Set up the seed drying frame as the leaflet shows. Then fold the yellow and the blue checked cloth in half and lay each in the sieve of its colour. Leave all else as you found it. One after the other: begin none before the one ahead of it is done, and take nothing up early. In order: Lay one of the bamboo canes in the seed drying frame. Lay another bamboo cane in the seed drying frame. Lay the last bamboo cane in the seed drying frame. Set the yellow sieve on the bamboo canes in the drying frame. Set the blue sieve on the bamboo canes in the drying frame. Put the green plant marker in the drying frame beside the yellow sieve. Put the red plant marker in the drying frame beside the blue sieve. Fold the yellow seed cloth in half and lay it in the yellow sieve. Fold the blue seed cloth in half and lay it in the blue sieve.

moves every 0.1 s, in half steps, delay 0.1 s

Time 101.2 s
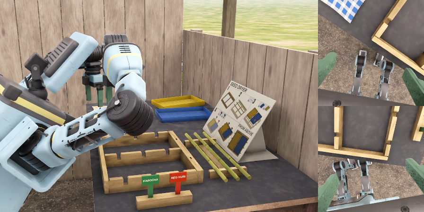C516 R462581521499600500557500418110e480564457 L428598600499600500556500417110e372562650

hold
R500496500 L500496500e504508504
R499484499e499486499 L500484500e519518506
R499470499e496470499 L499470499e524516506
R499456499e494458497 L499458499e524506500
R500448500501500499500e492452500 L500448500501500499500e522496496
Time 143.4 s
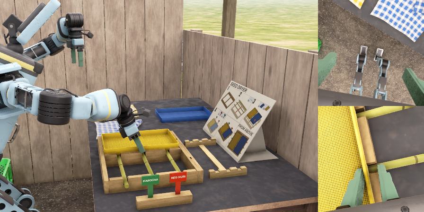C516 R481635562539591511521503402023e420570492 L395567670500600500549500413110e350547723

hold
hold
hold
R501500501
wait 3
R500486500
R503468503
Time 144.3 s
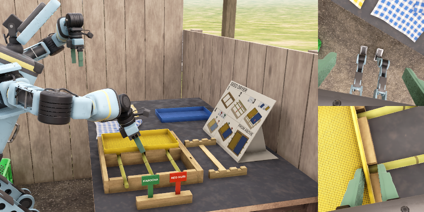C516 R481635562539591511521502402024e420570492 L395567671500600500549500413110e350547723

R511446512500504503500
R523432526499510504500
R541444550498520509500e554468562
R559470569499528513500e571466594
R569486582499532516500e575472614
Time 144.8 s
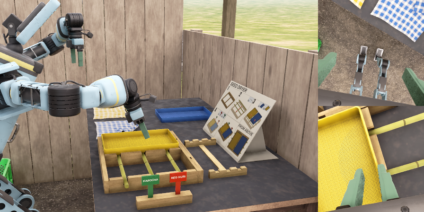C516 R488622569535593506511503401023e426566498 L395567670500600500549500413110e350547723

R569494579498532517503e566480624
R565494575498530514500
R556494567498526511500
R541498550498520509500
R526498531499512504500
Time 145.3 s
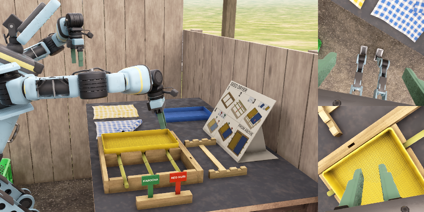C516 R505620589522597497484500401026e442561530 L395567671500600500549500413110e350547723

R513500512501506501500
R506498503500502500500
R501500499
hold
hold
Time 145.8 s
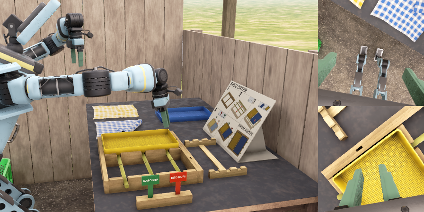C516 R507619592520598496480500402026e443562538 L395567670500600500549500413110e350547723

hold
R501500499
R501500499
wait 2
B503499504
B513498515
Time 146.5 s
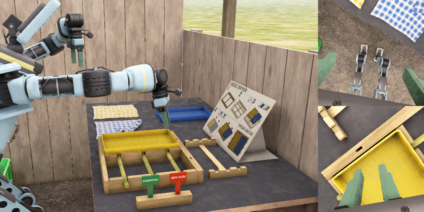C516 R507619592521598496480500402026e443562538 L395567671500600500549500413110e350547723

B526496531
B538494547
B548493559
B554492567
B556492570
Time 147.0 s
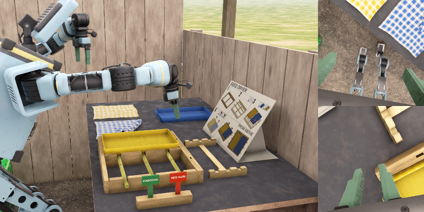C516 R521620622521598499493500400026e464562561 L399567686500600500560500420110e348547732

B555493569
B550494562
B542494552
B531495539
B518497523
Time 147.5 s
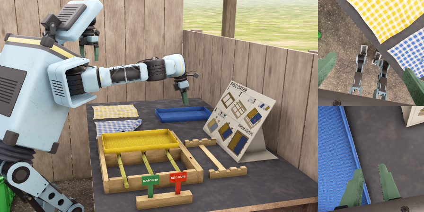C516 R535620686520598503519499402026e494562609 L401567718500600499578500437110e340547748

hold
hold
hold
hold
hold
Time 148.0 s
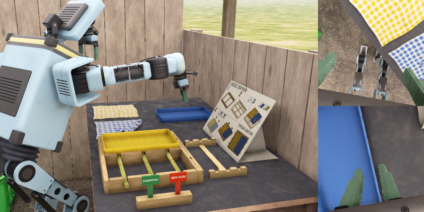C516 R535619692521598504521500402026e497562618 L400567719500600500579500439110e338547750

hold
hold
R500510500
R504524501
R506544503
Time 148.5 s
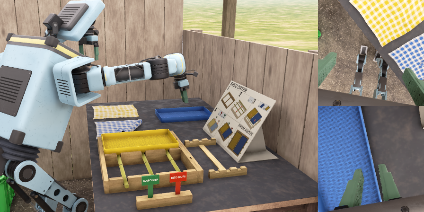C516 R535621692521598504521500402026e498562618 L400567720500600500579500439110e338547750

R509560502
R509570502
R510568504
R509556502
R507542501
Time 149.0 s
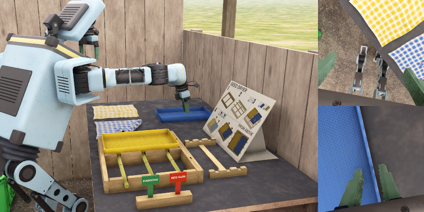C516 R538637693520598504521500402026e497569621 L400567720500600500579500439110e338547750

R507530501
R504522501500500500492
R503514500
R501508501500500500485
hold
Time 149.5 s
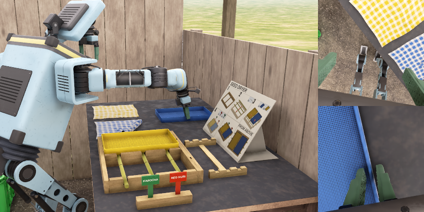C516 R539644693520598504521500402018e497574623 L400567720500600500579500439110e338547750

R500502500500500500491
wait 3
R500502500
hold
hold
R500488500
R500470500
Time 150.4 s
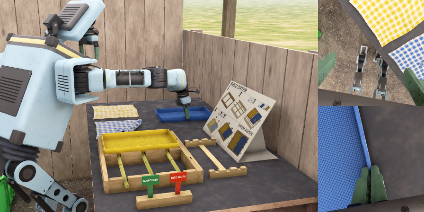C516 R539644693520598504521500402003e497574623 L400567720500600500579500439110e338547750

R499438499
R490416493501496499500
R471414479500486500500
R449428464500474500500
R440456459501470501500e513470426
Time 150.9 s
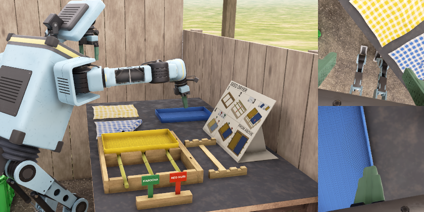C516 R536628691521598505525500403000e498566617 L400567720500600500579500439110e338547750

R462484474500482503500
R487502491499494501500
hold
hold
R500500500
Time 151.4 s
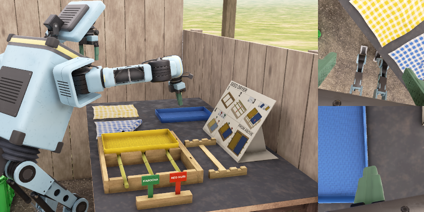C516 R528623686520598508538500408000e500562607 L400567720500600500579500439110e339547750

R500500500500500500510
R504496504500504500508
R513494509500510500520
R522488517500516500500
R529484521500522500511
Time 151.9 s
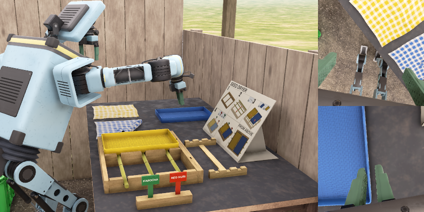C516 R529622687520598507535500406015e499562608 L400567720500600500579500439110e339548750

R526484519500520500500
R519490515500514500500
R510494507500508500500
hold
R500500500
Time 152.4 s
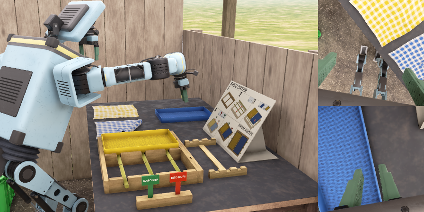C516 R535619691520598504521500402026e498562616 L400567720500600500579500439110e339548750

hold
R500502500
R501510501
R504522501
R506544503
R509564502
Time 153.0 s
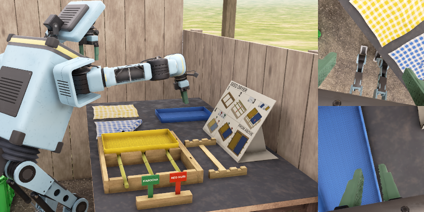C516 R535622691520598504521500402026e498563617 L400567720500600500579500439110e339548750

R511574502
R513572504
R510560504
R507546504
R507532501
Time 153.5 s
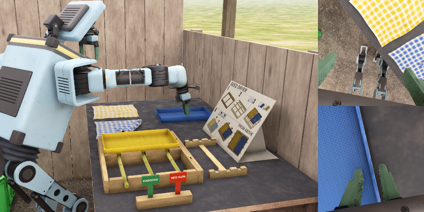C516 R538638692520598504521500402026e498571620 L400567720500600500579500439110e339548750

R506524500500500500492
R503514500
R501508501500500500487
hold
R500502500500500500490
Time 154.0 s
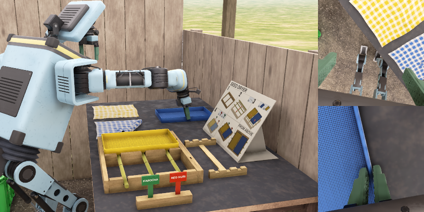C516 R539644692520598504521500402010e497574621 L400567720500600500579500439110e339548750

R500502500
R500504500
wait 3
R500490500
R500472500
R497438500500498500500
